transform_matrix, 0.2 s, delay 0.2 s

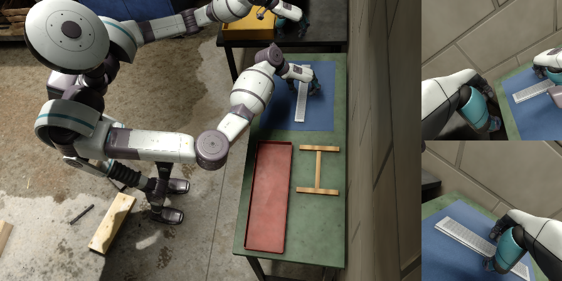R 817 258 852, 4 -1 -100, 100 -3 4, 50, tips 21 21 153, 30 92 155, 6 92 155. L 759 463 970, 1 0 -100, -100 -10 -1, 54, tips 21 -21 153, 30 -95 155, 6 -95 154. Base. Camera 873 -739 2190, -26 46 -85, 96 17 -21
right matrix: 0.033 0.999 0.043 0.817 0.999 -0.033 -0.009 0.258 -0.008 0.044 -0.999 0.852; gripper: 0.050; thumb: 0.021 0.021 0.153; index: 0.030 0.092 0.155; middle: 0.006 0.092 0.155
left matrix: 0.096 -0.995 0.007 0.759 -0.995 -0.097 -0.005 0.463 0.006 -0.007 -1.000 0.970; gripper: 0.054; thumb: 0.021 -0.021 0.153; index: 0.030 -0.095 0.155; middle: 0.006 -0.095 0.154
base: 0.000 0.000 0.000

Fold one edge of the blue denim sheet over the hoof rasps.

right matrix: 0.033 0.999 0.033 0.844 0.999 -0.032 -0.010 0.214 -0.009 0.034 -0.999 0.881; gripper: 0.051; thumb: 0.021 0.022 0.154; index: 0.030 0.093 0.155; middle: 0.006 0.093 0.154
left matrix: 0.048 -0.999 0.008 0.818 -0.999 -0.048 -0.001 0.436 0.001 -0.008 -1.000 0.929; thumb: 0.022 -0.021 0.153; index: 0.030 -0.094 0.155; middle: 0.006 -0.095 0.155
